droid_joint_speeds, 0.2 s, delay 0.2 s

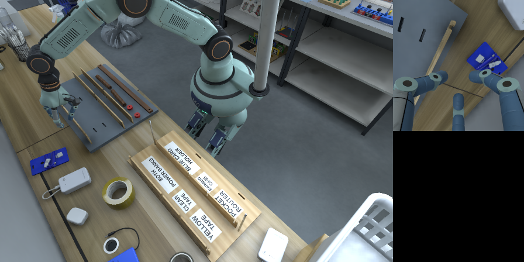R joints 18 36 74 9 50 -24, 595 -179 134, 18 1 -98, 98 2 19, 38, tips 0 -27 147, 23 14 147, -24 14 146. Torso joints 199. Base. Camera 604 620 810, -41 -47 -78, -75 66 0

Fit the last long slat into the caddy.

[0.33, 0.20, -0.16, 0.11, 0.02, -0.39, 0.73, 0.000, 0.000, 0.000, 0.000, 0.000, 0.000, 0.000, 0.000, 0.000, 0.000, 0.000, 0.000, 0.00]
